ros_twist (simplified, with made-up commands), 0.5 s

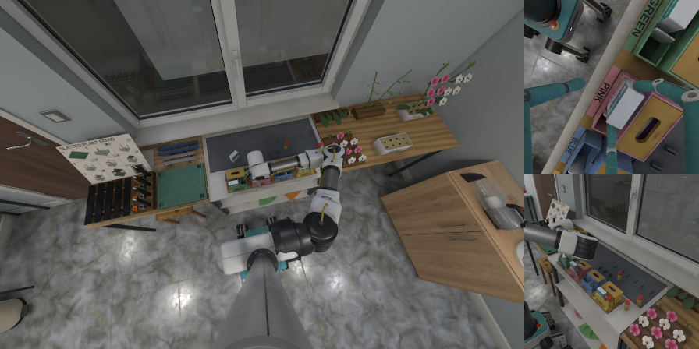R 413 -72 853, -1 0 -100, 100 -1 -1, 76, tips 0 -50 199, 36 21 200, -36 21 200. Base. Camera 37 -19 1930, 35 -8 -93, -22 -97 0

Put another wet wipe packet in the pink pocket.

twist: {linear: {x: -0.001, y: 0.000, z: -0.011}, angular: {x: 0.00, y: 0.00, z: 0.00}}
gripper: {position: 0.061}
thumb: {thumb_x: 0.000, thumb_y: 0.000, thumb_z: 0.000}
index: {index_x: 0.000, index_y: 0.000, index_z: 0.000}
middle: {middle_x: 0.000, middle_y: 0.000, middle_z: 0.000}
cmd_vel: {linear: {x: 0.000, y: 0.000}, angular: {z: 0.000}}
